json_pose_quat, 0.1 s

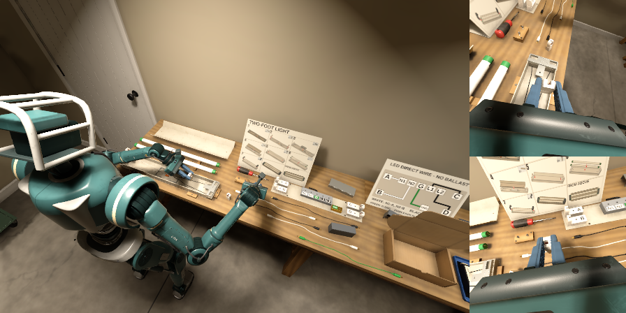R 424 -553 162, 75 0 -66, 1 -100 1, 13. L 367 -197 134, 5 -75 -66, -100 -7 1, 25. Base. Camera -158 -649 1050, 61 23 -76, 37 -93 1
{"right": {"position": [0.424, -0.553, 0.162], "rotation": [0.002, 0.910, 0.007, 0.413], "gripper": 0.013}, "left": {"position": [0.367, -0.197, 0.134], "rotation": [0.283, 0.668, -0.620, 0.297], "gripper": 0.025}, "base": [0.000, 0.000, 0.000]}

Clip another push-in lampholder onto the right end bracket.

{"right": {"gripper": 0.000}, "left": {"gripper": 0.000}, "base": [0.000, 0.033, 0.000]}
